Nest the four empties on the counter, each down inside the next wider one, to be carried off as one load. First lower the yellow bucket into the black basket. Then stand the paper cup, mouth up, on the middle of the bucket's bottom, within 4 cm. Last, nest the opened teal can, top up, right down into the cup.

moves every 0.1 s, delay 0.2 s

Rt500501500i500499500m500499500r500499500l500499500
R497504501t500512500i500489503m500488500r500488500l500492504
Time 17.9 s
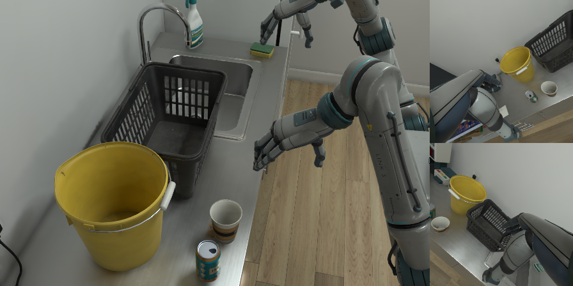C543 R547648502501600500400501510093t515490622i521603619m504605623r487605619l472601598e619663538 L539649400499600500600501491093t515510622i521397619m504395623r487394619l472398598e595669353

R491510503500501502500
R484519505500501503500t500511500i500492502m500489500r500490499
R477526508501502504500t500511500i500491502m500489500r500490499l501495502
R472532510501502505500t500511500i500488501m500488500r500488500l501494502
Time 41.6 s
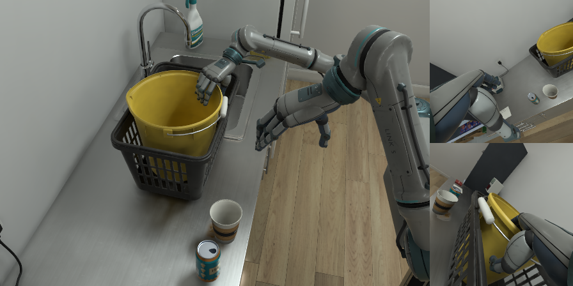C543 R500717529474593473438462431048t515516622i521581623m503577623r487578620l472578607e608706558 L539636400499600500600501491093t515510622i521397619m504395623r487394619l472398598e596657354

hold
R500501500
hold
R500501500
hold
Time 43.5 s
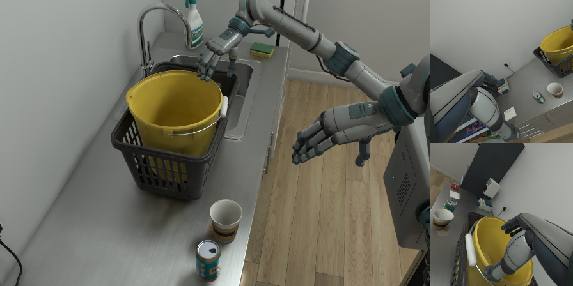C543 R506687519482596479429473434091t515495622i521601620m504601623r488601621l472599600e602692553 L554636390486599501599514491093t515510622i521397619m504395623r487394619l472398598e605663341

R502500445502504495500e487491487
R502500445502504495500e484490483
R502503445502504495500e484489481
R502507446503504494500e483490478
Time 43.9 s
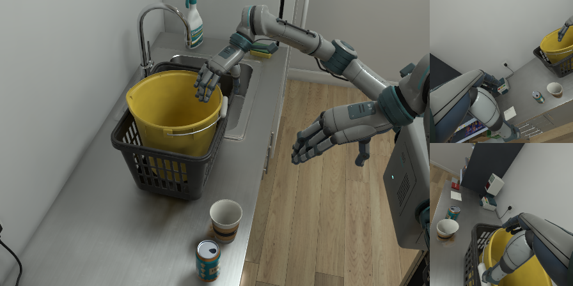C543 R507688492491598485423483439093t515490622i521603619m504605623r488606620l472602598e596686547 L554636390486599501599514491093t515510622i521397619m504395623r487394619l472398598e605663341

R502514447503504494500
R501520450502504494500
R501527453502505493500
R501532456503505493500e485500477
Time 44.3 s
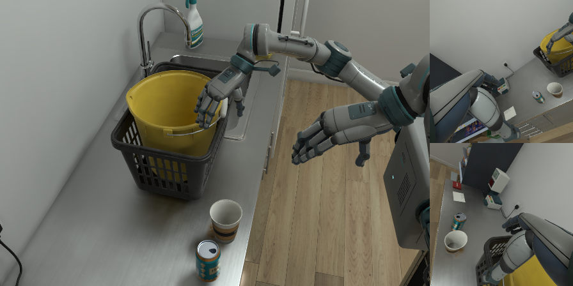C543 R509691472498599489419492443093t515490622i521603619m504605623r488606620l472602598e591683539 L554636390486599501599514491093t515510622i521397619m504395623r487394619l472398598e604663341

R501537461503504494500e485505479
R501542466502504494500e487508482
R501546471502504494500e488509483
R500548475502504495500e488513484
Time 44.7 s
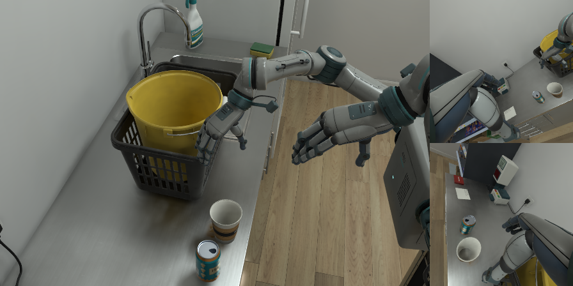C543 R510705453507600493414503448093t515490622i521603619m504605623r488606620l472602598e584682529 L554636390486599501599514491093t515510622i521397619m504395623r487394619l472398598e604663341

R500544481502503496500
R500539486502503496500
R499529493502502497500
R500519498501501498500
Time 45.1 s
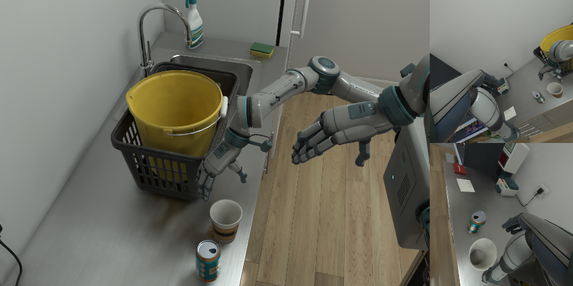C543 R511727441516599497412513454093t515490622i521603619m504605623r488606620l472602598e579688521 L554636390486599501599514491093t515510622i521397619m504395623r487394619l472398598e604663341

R500509500
hold
hold
hold
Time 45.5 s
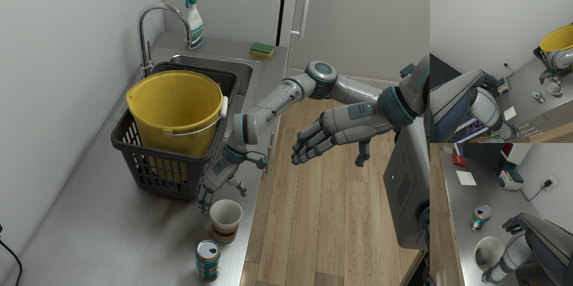C543 R510734440519598498412516456093t515490622i521603619m504605623r488606620l472602598e578689520 L554636390486599501599514491093t515510622i521397619m504395623r487394619l472398598e604663341

R501508502e500505503
R502515504500501500500e500510506
R502520504
R502521503
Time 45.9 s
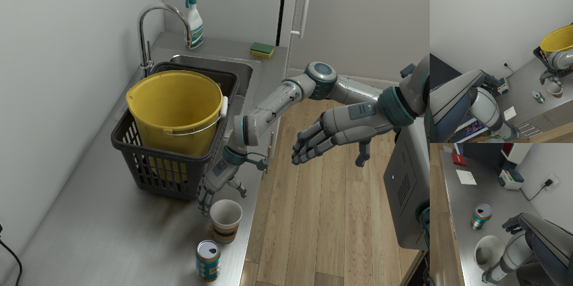C543 R511737441519598498412516456093t515490622i521603619m504605623r488606620l472602598e578691522 L554636389486599501599514491093t515510622i521397619m504395623r487394619l472398598e604663341

R502522501
R502520501t500505500i500496502m500495500r500495500l500497502
R502517501
R501512501
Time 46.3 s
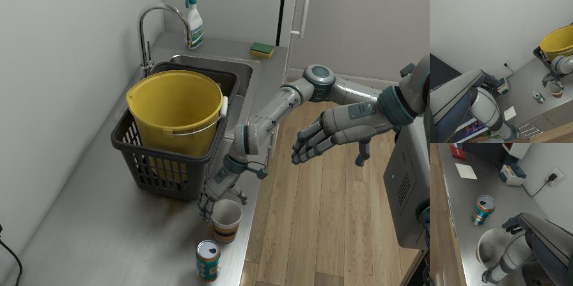C543 R512745442519598497411516456093t515490622i521603619m504605623r488606620l472602598e578694523 L554636390486599501599514491093t515510622i521397619m504395623r487394619l472398598e604663341

R500507500t500503500i500497501m500496500r500497499l500498501
Rt500499500i500501500m500496500r500496500l500497501
Ri500501500r500495500
Rm500496500r500495500l501500500
